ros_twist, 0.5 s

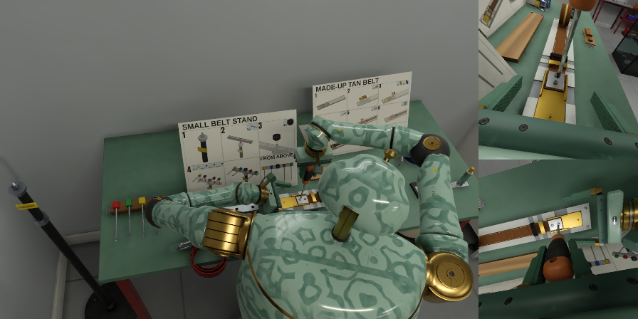R 427 52 191, 0 0 -100, -40 92 0, 33. L 413 84 42, 35 -84 -42, -92 -38 0, 110. Base. Camera -340 147 1188, 61 11 -79, 21 -98 3

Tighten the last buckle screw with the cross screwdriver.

right_twist: {linear: {x: -0.002, y: 0.000, z: -0.013}, angular: {x: 0.00, y: 0.00, z: 0.01}}
right_gripper: {position: 0.000}
left_twist: {linear: {x: 0.000, y: 0.000, z: 0.000}, angular: {x: 0.00, y: 0.00, z: 0.00}}
left_gripper: {position: 0.110}
cmd_vel: {linear: {x: 0.000, y: 0.000}, angular: {z: 0.000}}
